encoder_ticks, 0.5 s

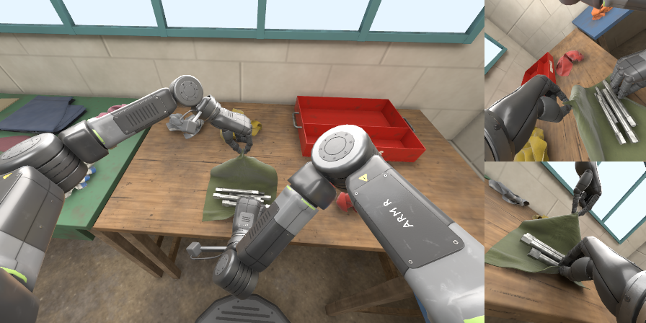R joints 85 -8 -134 113 -159 115 -35, 387 16 832, 57 -8 -82, 81 -11 58, 0, tips 15 40 125, 21 50 126, 4 48 125, -12 47 122, -28 49 110. L joints 77 32 -73 83 106 -63 -44, 509 39 953, 0 -14 -99, -6 99 -14, 0, tips 13 -42 123, 16 -57 124, 7 -45 63, -10 -43 56, -22 -41 51. Torso joints 289. Base. Head 4 46. Camera 94 7 1377, 66 5 -75, 7 -100 0
3019,1953,520,3335,235,3361,1652,0,15,40,125,21,50,126,4,48,125,-12,47,122,-28,49,110,2927,2414,1222,2996,3254,1336,1547,0,13,-42,123,16,-57,124,7,-45,63,-10,-43,56,-22,-41,51,289,0,0,2048,2094,2572

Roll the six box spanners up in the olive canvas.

3040,1962,540,3354,248,3358,1644,0,18,66,114,19,34,119,5,41,122,-12,47,122,-28,50,110,2929,2401,1226,2976,3262,1324,1530,0,18,-65,112,21,-34,114,7,-45,63,-10,-43,56,-21,-41,51,289,0,0,2048,2095,2572
